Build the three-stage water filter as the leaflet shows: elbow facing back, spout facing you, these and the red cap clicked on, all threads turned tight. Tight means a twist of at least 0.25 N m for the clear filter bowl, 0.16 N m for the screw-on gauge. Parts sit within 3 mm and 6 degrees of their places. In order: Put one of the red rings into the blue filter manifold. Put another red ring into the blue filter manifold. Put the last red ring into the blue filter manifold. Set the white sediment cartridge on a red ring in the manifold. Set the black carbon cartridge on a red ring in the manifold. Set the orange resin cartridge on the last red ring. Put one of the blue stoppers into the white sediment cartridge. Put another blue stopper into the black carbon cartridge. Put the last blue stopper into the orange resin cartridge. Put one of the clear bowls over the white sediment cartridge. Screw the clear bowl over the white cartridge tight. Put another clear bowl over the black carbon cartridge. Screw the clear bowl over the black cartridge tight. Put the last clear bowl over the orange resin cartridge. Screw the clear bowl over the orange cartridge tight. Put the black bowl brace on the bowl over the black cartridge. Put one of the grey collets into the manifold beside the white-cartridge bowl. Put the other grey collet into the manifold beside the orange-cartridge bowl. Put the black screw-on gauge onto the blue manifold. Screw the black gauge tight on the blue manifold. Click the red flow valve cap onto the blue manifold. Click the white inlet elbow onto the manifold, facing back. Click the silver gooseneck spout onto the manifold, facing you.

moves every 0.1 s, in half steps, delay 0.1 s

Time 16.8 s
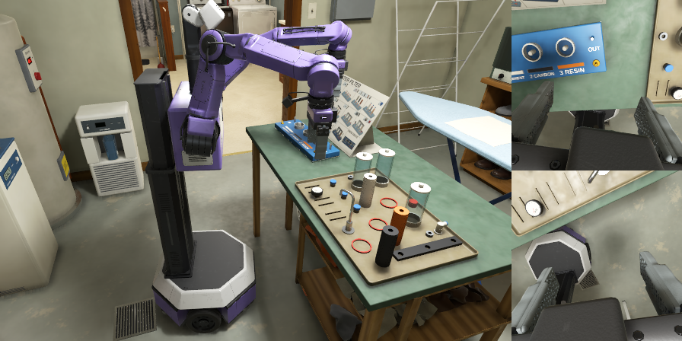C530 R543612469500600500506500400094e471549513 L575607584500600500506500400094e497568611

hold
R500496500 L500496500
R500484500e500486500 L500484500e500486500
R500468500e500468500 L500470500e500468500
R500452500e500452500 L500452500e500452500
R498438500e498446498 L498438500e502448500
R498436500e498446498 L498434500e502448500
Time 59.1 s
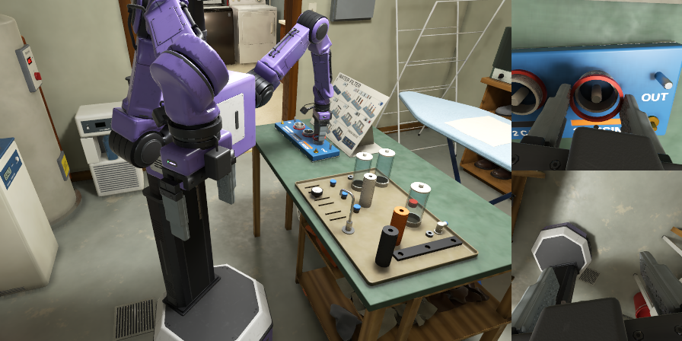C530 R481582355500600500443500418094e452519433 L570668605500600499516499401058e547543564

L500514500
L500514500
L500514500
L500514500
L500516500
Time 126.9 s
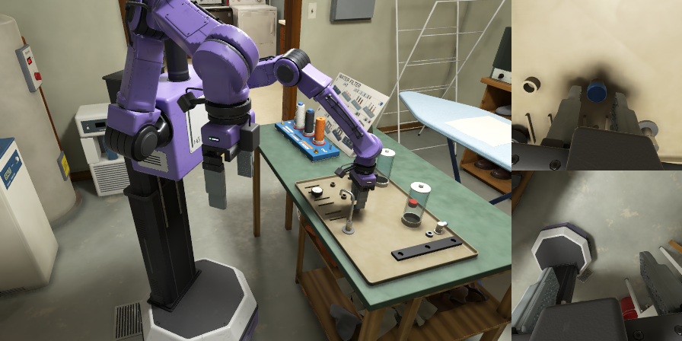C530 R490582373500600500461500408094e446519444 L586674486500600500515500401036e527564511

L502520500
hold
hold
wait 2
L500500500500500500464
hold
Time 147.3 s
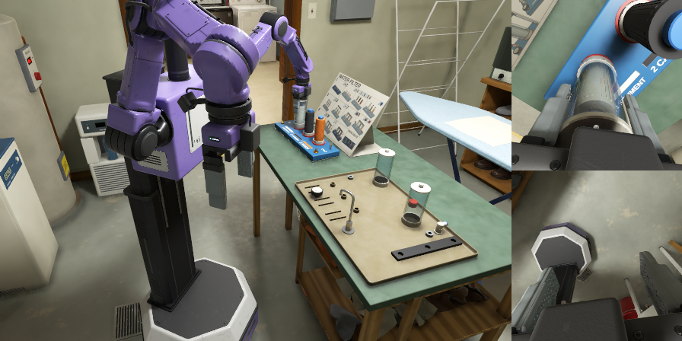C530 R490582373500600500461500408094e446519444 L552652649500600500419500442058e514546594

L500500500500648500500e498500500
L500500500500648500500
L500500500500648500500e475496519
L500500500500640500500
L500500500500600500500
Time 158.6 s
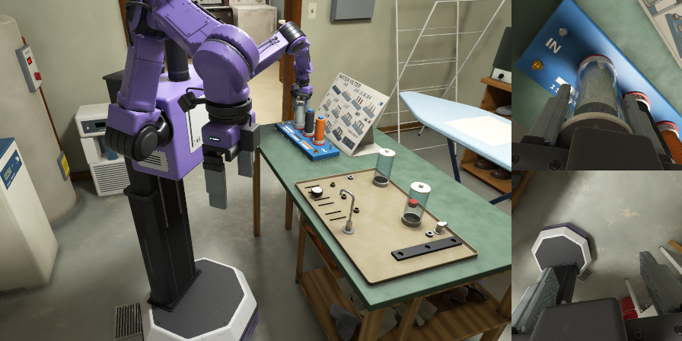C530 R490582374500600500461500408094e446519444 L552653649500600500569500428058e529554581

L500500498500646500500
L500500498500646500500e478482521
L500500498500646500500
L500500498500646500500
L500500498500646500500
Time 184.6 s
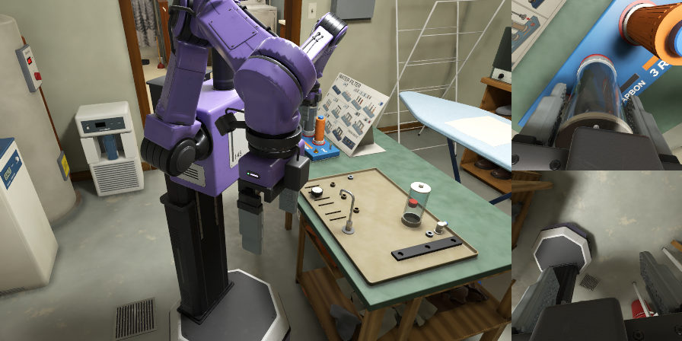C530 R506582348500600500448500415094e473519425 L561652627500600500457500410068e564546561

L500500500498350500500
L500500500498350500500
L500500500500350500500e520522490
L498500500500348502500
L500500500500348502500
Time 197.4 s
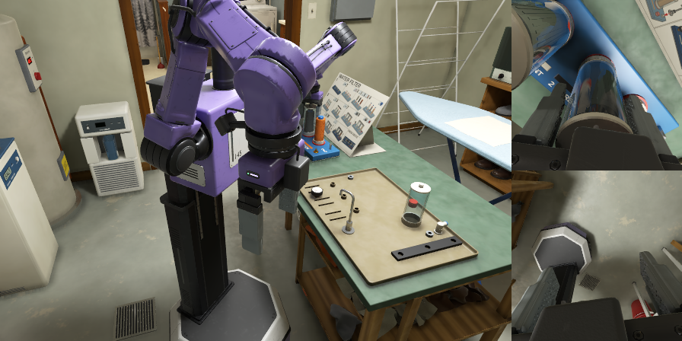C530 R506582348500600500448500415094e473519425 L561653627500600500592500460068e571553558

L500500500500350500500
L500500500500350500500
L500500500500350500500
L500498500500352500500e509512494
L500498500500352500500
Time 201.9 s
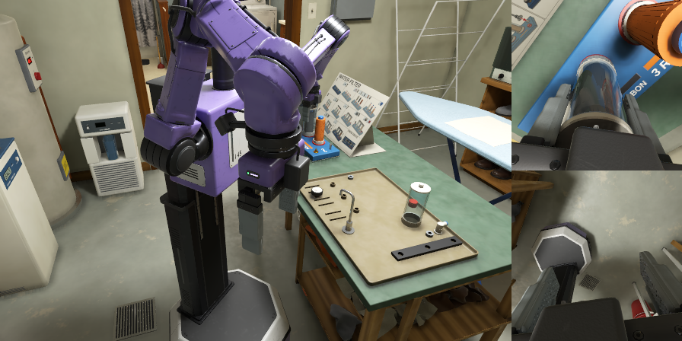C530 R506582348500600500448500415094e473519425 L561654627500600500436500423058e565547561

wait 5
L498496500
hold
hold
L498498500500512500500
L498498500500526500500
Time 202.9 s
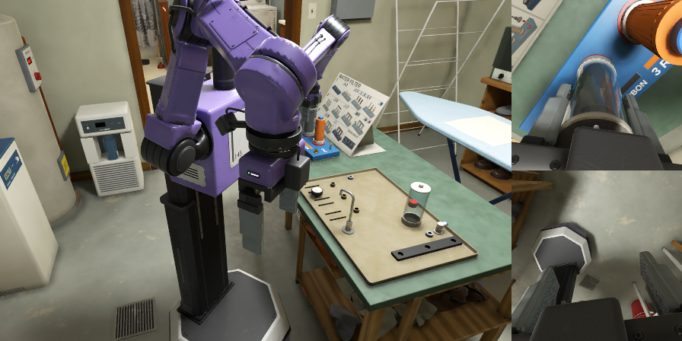C530 R507582348500600500448500415094e473519425 L561654627500600500435500424058e565547561

L498498500500536500500
L500498500500540498500
L500498500500534498500
L500500500500496500500 B500500500
hold
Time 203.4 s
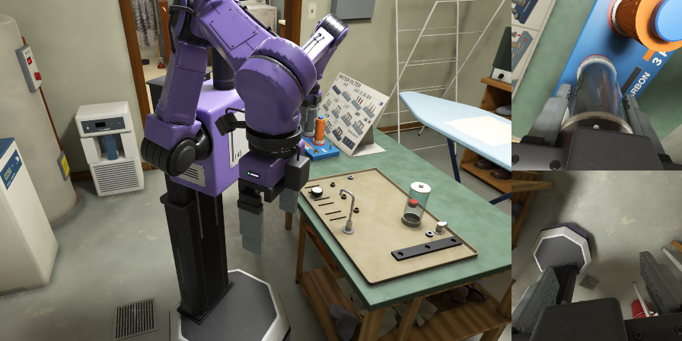C530 R506582348500600500448500415094e473519425 L561654627500600500423500436058e563546562

hold
hold
hold
L498500500500504500500
L498500500500512500500
L498500500500520500500
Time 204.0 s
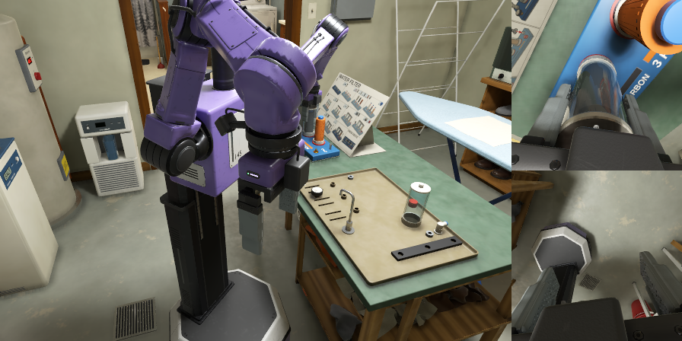C530 R506582348500600500448500415094e473519425 L561654627500600500426500433058e563546562

L498500500500524500500
L498500500500520500500
hold
hold
hold
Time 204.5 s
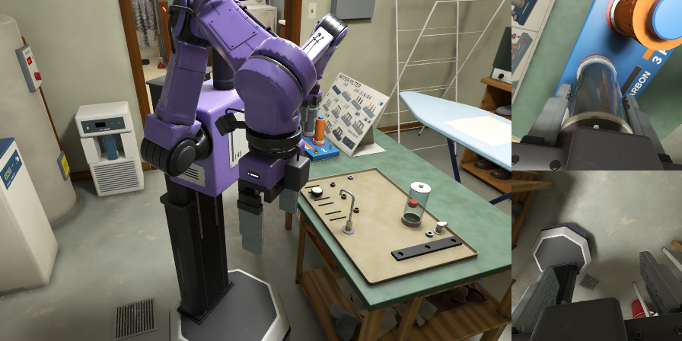C530 R507582348500600500448500415094e473519425 L561654627500600500421500438058e563546562

L500500500500512500514
hold
hold
hold
L500492500
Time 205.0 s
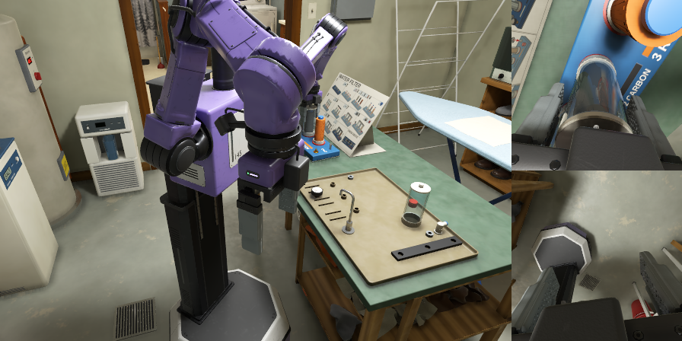C530 R506582348500600500448500415094e473519425 L561654627500600500419500442072e563546562

L500460498
L502422498500500500500e496470462
L504386497e493458448
L505372495500498500500e490456443
L515378485500494500500e490458443
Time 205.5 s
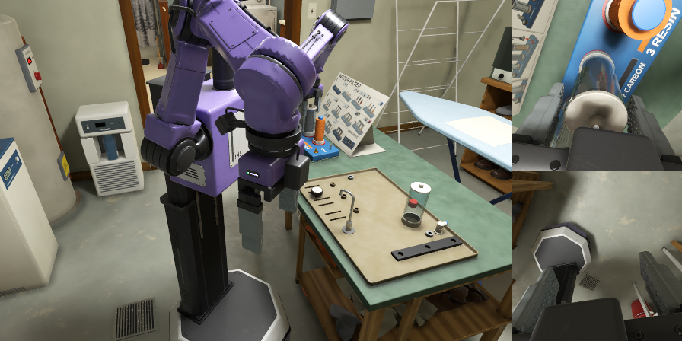C530 R506582348500600500448500415094e473519425 L561644627500600500418500443072e562542557

L527400472500488500500e494466440
L551438451498478500500e506478433
L571472428498470500500e517490425
L584496411498464500500e522500420
L588508402500464500500e523504415
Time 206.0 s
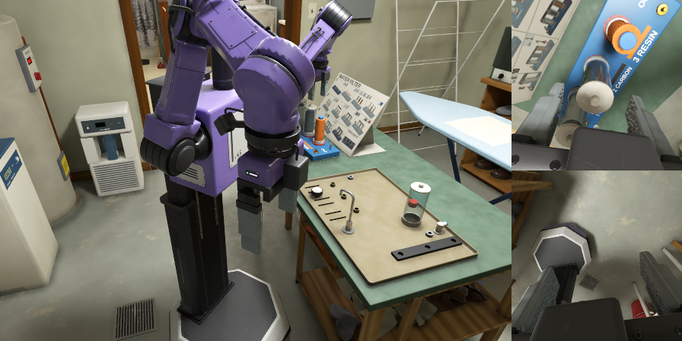C530 R506582348500600500448500415094e473519425 L570625618500600500427500432072e563535540

L587512396500462500500e518506412
L586512394500462500500e515508413
L583512391498462500500e510510412
L581512387498462500500e504512413
L580512383498462498500e500514414
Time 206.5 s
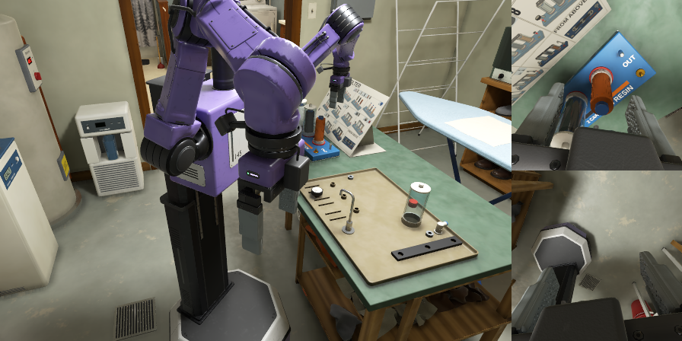C530 R506582348500600500448500415094e473519425 L586627599499600501445500416072e566537525

L577512380500462498500e495514415
L572512377500462498500e491516416
L570512375498462498500e485516419
L567512372498462498500e482518424
L565512370498462500500e480520426
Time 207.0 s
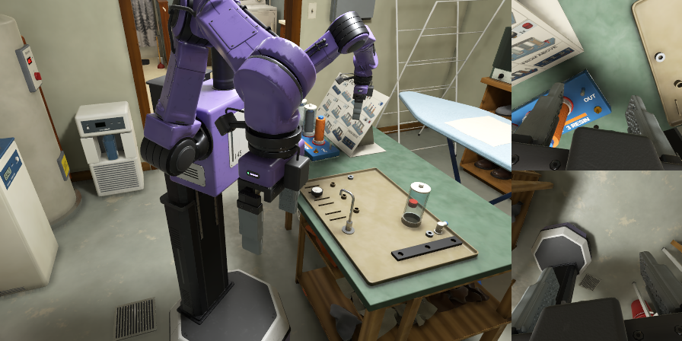C530 R506582348500600500448500415094e473519425 L602629574500600501470501404072e565540507

L562510366498462500500e477520429
L558510365498462500500e476520434
L553510364500462498500e472520436
L549512363500462498500
L546512360500462498500e469504461
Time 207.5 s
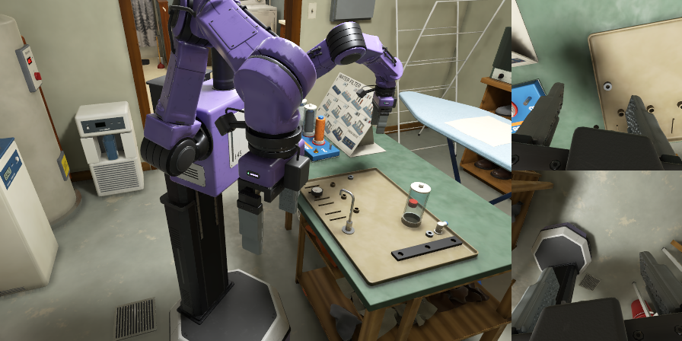C530 R506582348500600500448500415094e473519425 L616632544499600501500501400072e559545489

L542512358498462500500e472490481
L538510359498462498500e473480496
L534510358498462498500e480478502
L529508357498462498500e484482503
L525508356500462498500e491486506
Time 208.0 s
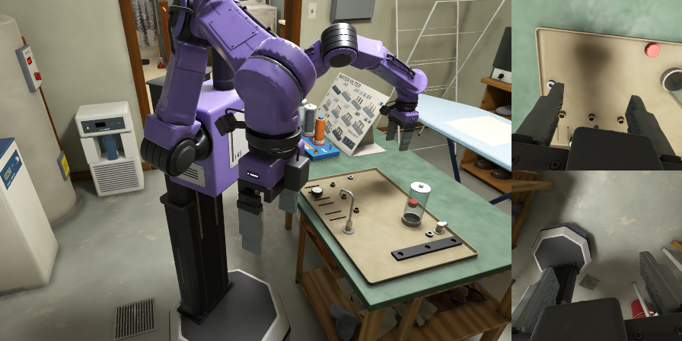C530 R506582348500600500448500415094e473519425 L624635515500600501528501404072e554543486

L519510357500462500500e497494505
L517510357500462498500e503498505
L512510365498464498500e507502505
L508508374498466498500e511506506
L503508395498470500500e513506505
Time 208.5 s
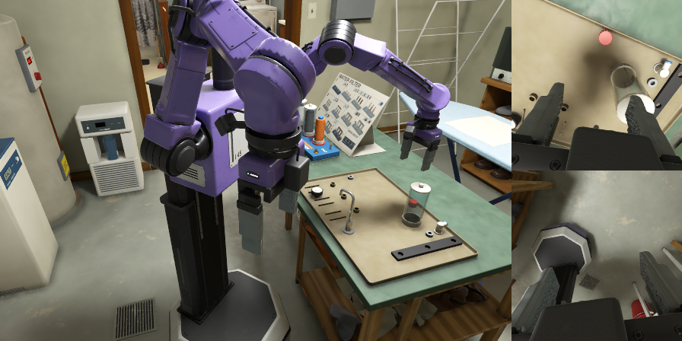C530 R506582348500600500448500415094e473519425 L627637488500600501550501414072e553542487

L502506420498478500500e511506504
L500502453498486500500e507504503
Le502502502
hold
hold
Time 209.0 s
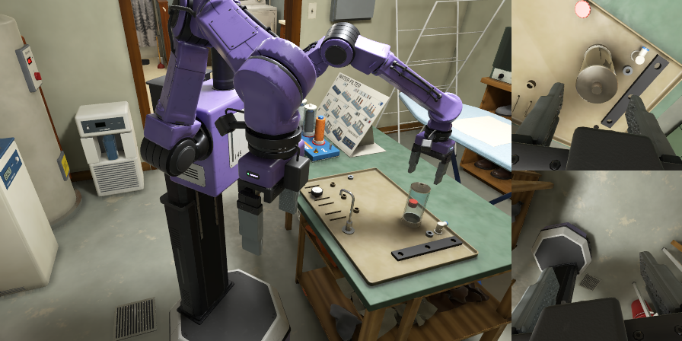C530 R506582348500600500448500415094e473519425 L628638472499600500563501422072e555544487

hold
hold
L500502500
hold
L500502500
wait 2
L500528500
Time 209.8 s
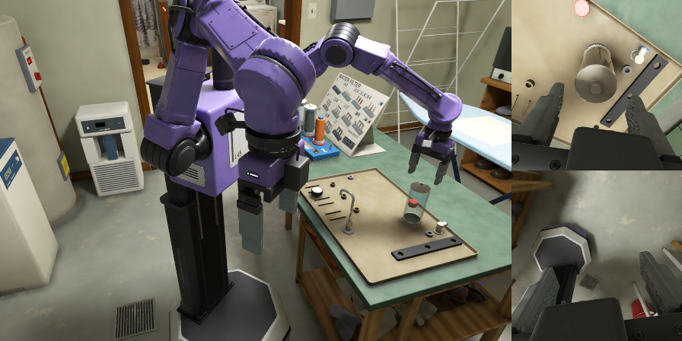C530 R506582348500600500448500415094e473519425 L628638472499600500563500422072e556544487

L500556500500500498500
L500582500
L500588500
L500588500
L498580500
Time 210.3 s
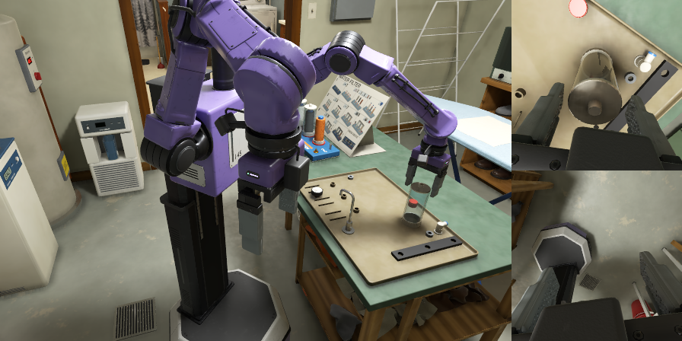C530 R506582348500600500448500415094e473519425 L628653472500600500563500422072e560550486

L498566500
L498548500
L500528500
hold
hold
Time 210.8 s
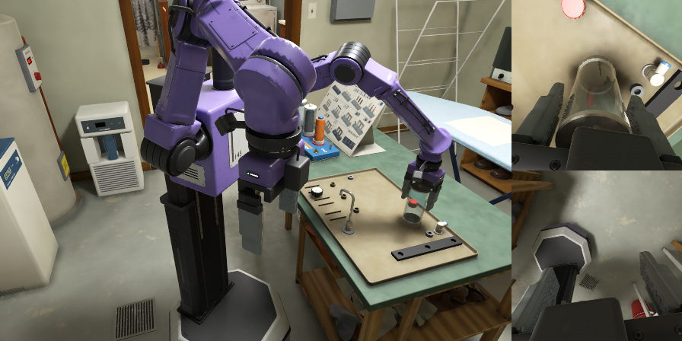C530 R506582348500600500448500415094e473519425 L628662472500600500563500422072e563555485

hold
hold
L500500500500500500460
L500500500500500500460
L500498500500500500460
L500500500500500500490
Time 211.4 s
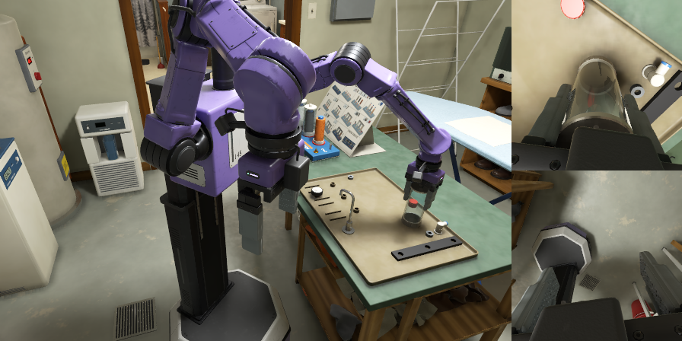C530 R506582348500600500448500415094e473519425 L628662472500600500563500422057e563555485

L500478500500500500490
L500440500500500500490
L500402502
L499376504500498500500
L497376523500488500500
L495392556500472502500e464444522
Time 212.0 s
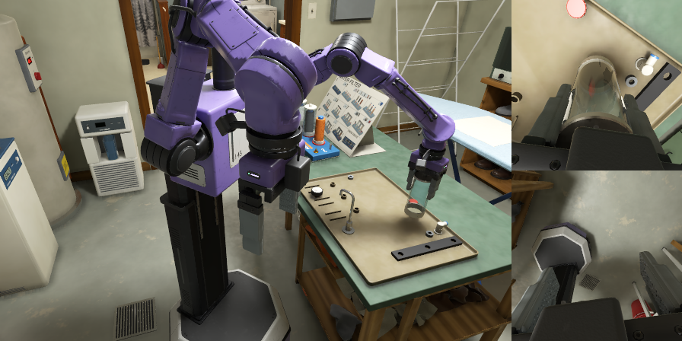C530 R507582348500600500448500415094e473519425 L628650472501600500563499422057e559548486

L495418591500456502500e469450527
L490442619500442502500
L485456634500434500500
L480462639500430500500
L474464640500428500500
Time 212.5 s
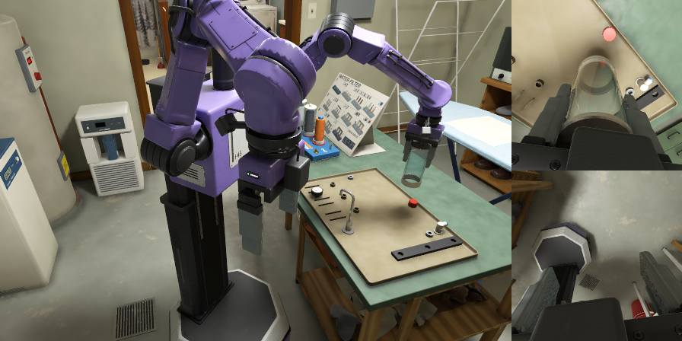C530 R507582348500600500448500415094e473519425 L626632493501600499586499449057e552536494

L470464641502428502500
L466466640502428502500
L462466639502428502500
L457466638500428500500
L453464637500428500500e487480525
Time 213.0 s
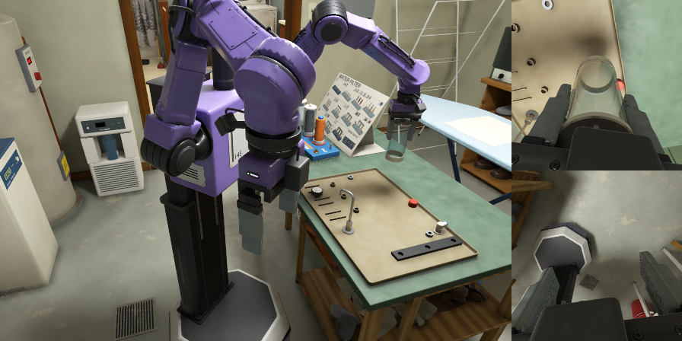C530 R506582348500600500448500415094e473519425 L621625519500600500600500493057e549530500

L448464633500428500500
L446464632502428502500
L443466628502428502500
L441466627502428502500
L436464626500428500500
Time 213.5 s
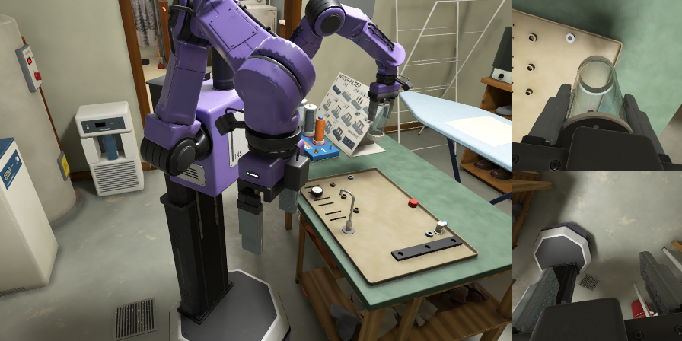C530 R506582348500600500448500415094e473519425 L610618546500600500590500544057e547526506

L434464622500428500500
L431464619502428500500
L428464615502428502500
L425466612502428502500e508498527
L423466610500428502500e510500530
